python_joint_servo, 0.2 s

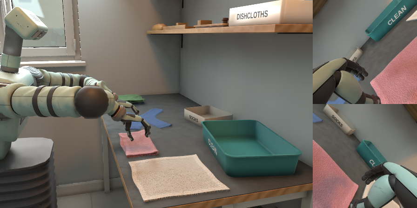R joints 96 58 -85 123 64 -95 127, 548 -108 879, 23 -1 -97, 97 -1 23, 47, tips 12 9 104, 17 69 105, 3 69 105. L joints 77 55 -63 123 63 -105 116, 549 112 880, 23 0 -97, -97 0 -23, 47, tips 13 -9 105, 18 -69 105, 4 -69 106. Torso joints 159. Base. Camera 346 -1153 1272, 25 94 -24, 97 -25 0
right.servo_j([1.674, 1.013, -1.481, 2.151, 1.113, -1.653, 2.210])
right.gripper.move(0.047)
right.move_thumb(0.012, 0.009, 0.104)
right.move_index(0.017, 0.069, 0.105)
right.move_middle(0.003, 0.069, 0.105)
left.servo_j([1.347, 0.958, -1.097, 2.153, 1.099, -1.826, 2.025])
left.gripper.move(0.047)
left.move_thumb(0.013, -0.009, 0.105)
left.move_index(0.018, -0.069, 0.105)
left.move_middle(0.004, -0.069, 0.106)
torso.move(0.159)
base.move(0.000, 0.000, 0.000)

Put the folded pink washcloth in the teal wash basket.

right.servo_j([1.675, 0.971, -1.461, 1.954, 1.228, -1.497, 2.000])
right.gripper.move(0.048)
right.move_thumb(0.012, 0.009, 0.105)
right.move_middle(0.004, 0.070, 0.105)
left.servo_j([1.383, 0.910, -1.086, 1.950, 1.218, -1.716, 1.854])
left.gripper.move(0.048)
left.move_middle(0.004, -0.070, 0.106)
